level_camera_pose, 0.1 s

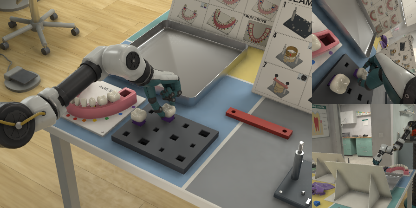R 9 832 1076, 28 94 -19, 57 0 82, 18, tips 15 23 124, 15 70 125, 6 43 70, -10 40 62, -21 39 56. Base. Camera 884, -1 60 80, 100 2 0
R502708519528594481557500582018t500500500i500500500m500500500r500500500l500500500 B500500500

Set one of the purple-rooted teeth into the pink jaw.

R503702519529594483551500586003t500511498i501489498m500500497r500500497l500500498
